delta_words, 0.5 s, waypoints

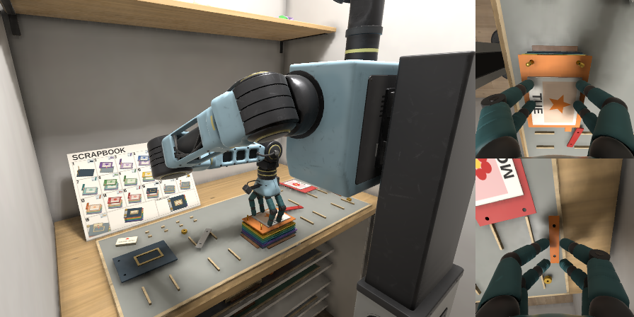R 429 438 1085, 0 100 0, 88 0 48, 14, tips 19 -15 131, 19 15 131, -19 15 131, -19 -15 131. L 87 421 752, 0 100 0, -59 0 81, 61, tips 18 39 131, 19 -39 131, -19 -39 131, -19 38 131. Base. Camera 501, 0 29 96, 100 1 0

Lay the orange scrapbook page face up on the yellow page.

R close 1t500500500i500499500m500500500r500500500 L left 1 down 9 tipaway 0 close 15t500476495i500537490m500537490r500463489 B500500500
